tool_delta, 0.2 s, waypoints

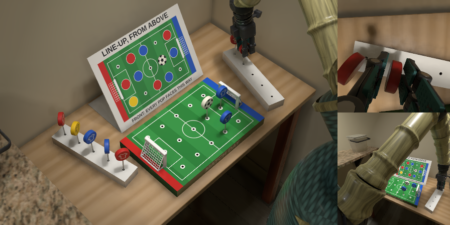R 296 1344 1466, 17 98 7, 40 -1 -92, 29. Camera 1462, 0 76 65, 100 0 0

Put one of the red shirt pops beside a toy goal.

R500500500500500500483
